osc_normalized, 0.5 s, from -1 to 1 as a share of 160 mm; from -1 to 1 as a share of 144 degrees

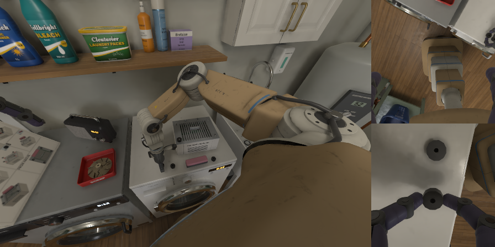R 377 -187 51, 0 0 -100, -89 45 0, 22, tips 0 -20 145, 0 18 146. L 399 96 486, 0 0 -100, 0 -100 0, 126, tips 0 75 146, 0 -74 147. Base. Head -45 44. Camera 75 -59 645, 51 -51 -70, -71 -71 0

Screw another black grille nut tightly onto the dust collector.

[0.003, -0.468, 0.548, 0.000, -0.001, 0.142, 0.89, 0.000, 0.000, 0.000, 0.000, 0.000, 0.000, -0.001, -0.002, 0.001, 0.000, 0.000, 0.000, -1.00, 0.000, 0.000, 0.000, 0.000, 0.000, 0.000, 0.000, 0.000, 0.000, 0.000, 0.000]
